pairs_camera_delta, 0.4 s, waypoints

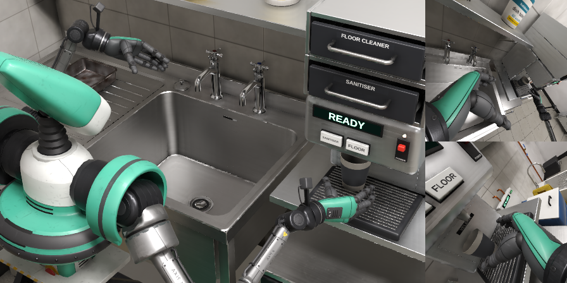R 349 113 1677, 33 -45 83, 94 21 -26, 96, tips 15 -12 123, 21 106 124, 4 106 125, -13 107 122, -28 104 102. L -173 -210 1802, 64 70 -33, -66 28 -69, 96, tips 15 12 123, 21 -106 124, 4 -106 125, -13 -107 122, -28 -104 102. Camera 1181, -5 -81 -59

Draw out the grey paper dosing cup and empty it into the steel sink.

R: position x=+8 y=+2 z=+12 rotation rx=+1.3 ry=+0.8 rz=-4.7 thumb thumb_x=+0 thumb_y=+0 thumb_z=+0 middle middle_x=+0 middle_y=+0 middle_z=+0 | L: position x=+0 y=+0 z=+0
